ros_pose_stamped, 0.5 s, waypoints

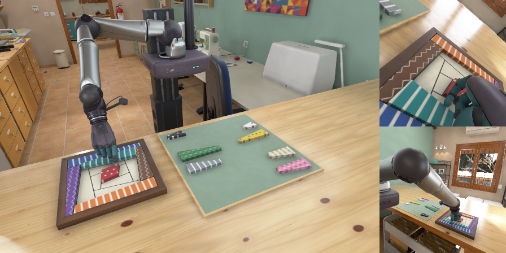R 418 -365 20, 0 4 -100, 100 2 0, 20, tips 17 22 107, 17 70 108, 6 45 63, -10 43 55, -22 42 51. Base. Camera 1135 -361 536, -79 33 -51, 40 92 -3
pose: {position: {x: 0.4176, y: -0.3652, z: 0.0200}, orientation: {x: -0.699, y: -0.715, z: -0.015, w: 0.013}}
gripper: {position: 0.0201}
thumb: {thumb_x: 0.0171, thumb_y: 0.0224, thumb_z: 0.1068}
index: {index_x: 0.0169, index_y: 0.0696, index_z: 0.1079}
middle: {middle_x: 0.0062, middle_y: 0.0453, middle_z: 0.0625}
ring: {ring_x: -0.0105, ring_y: 0.0434, ring_z: 0.0555}
little: {little_x: -0.0219, little_y: 0.0416, little_z: 0.0507}
base: {forward: 0.0000, left: 0.0000, turn_left: 0.000}

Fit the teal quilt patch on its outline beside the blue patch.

pose: {position: {x: 0.4159, y: -0.3646, z: 0.0194}, orientation: {x: -0.699, y: -0.714, z: -0.020, w: 0.016}}
gripper: {position: 0.0051}
thumb: {thumb_x: 0.0151, thumb_y: 0.0254, thumb_z: 0.1048}
index: {index_x: 0.0174, index_y: 0.0636, index_z: 0.1059}
middle: {middle_x: 0.0062, middle_y: 0.0453, middle_z: 0.0624}
ring: {ring_x: -0.0107, ring_y: 0.0437, ring_z: 0.0552}
little: {little_x: -0.0214, little_y: 0.0415, little_z: 0.0507}
base: {forward: -0.0001, left: -0.0001, turn_left: 0.000}
